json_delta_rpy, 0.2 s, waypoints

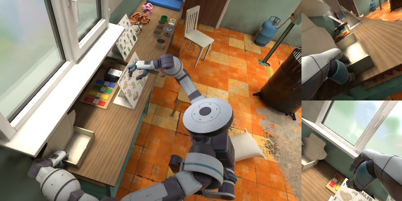R 641 -298 395, 42 7 -91, 89 16 42, 31, tips 22 32 153, 30 84 155, 6 84 155. L 896 298 40, 0 -2 -100, -10 100 -2, 8, tips 22 -55 151, 30 -82 155, 5 -85 152. Base. Camera 382 640 1328, 8 -64 -77, -95 -28 13

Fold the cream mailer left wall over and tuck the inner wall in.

{"right": {"position": {"x": 0.5, "y": -0.1, "z": -1.0}, "rotation": {"roll": 0.2, "pitch": 0.1, "yaw": 0.0}, "thumb": {"thumb_x": 0.2, "thumb_y": 0.0, "thumb_z": 0.0}, "middle": {"middle_x": 0.0, "middle_y": 0.1, "middle_z": -0.3}}, "left": {"position": {"x": 0.0, "y": -0.1, "z": -0.3}, "rotation": {"roll": 0.3, "pitch": 0.0, "yaw": -0.5}, "grip": 0.10, "thumb": {"thumb_x": 0.0, "thumb_y": 2.0, "thumb_z": 0.0}, "index": {"index_x": 0.0, "index_y": -3.0, "index_z": 0.0}, "middle": {"middle_x": 0.0, "middle_y": -3.0, "middle_z": 0.0}}, "base": {"forward": -0.7, "left": 0.0, "turn_left": 0.0}}
